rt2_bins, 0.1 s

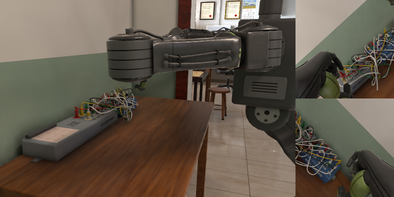R 524 -193 179, 20 7 -98, 91 36 21, 33, tips 15 14 109, 15 80 110, 7 43 74, -10 40 66, -21 39 60. L 449 110 171, 39 -5 -92, -91 13 -40, 22, tips 17 -21 106, 17 -73 107, 6 -43 75, -10 -40 66, -21 -39 60. Base. Camera 33 881 333, 40 -89 -23, -91 -41 1

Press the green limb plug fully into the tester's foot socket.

0 127 126 128 129 128 127 167 128 128 128 128 128 128 128 128 128 128 128 128 128 128 128 134 143 128 128 135 127 196 128 128 128 128 128 128 128 128 128 128 128 128 128 128 128 128 128 128
